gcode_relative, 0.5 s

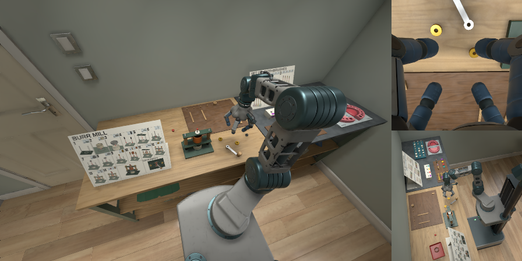R 436 -211 1004, 0 1 -100, 71 71 0, 66, tips 0 -43 157, 43 0 157, 0 43 157, -43 0 157. Base. Head -15 50. Camera 14 143 1561, 62 -17 -76, -26 -97 0

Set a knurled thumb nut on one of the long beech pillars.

G91 G1 X-6.0 Y-41.1 Z-98.2 A0.3 B-0.2 C0.6 S66.4
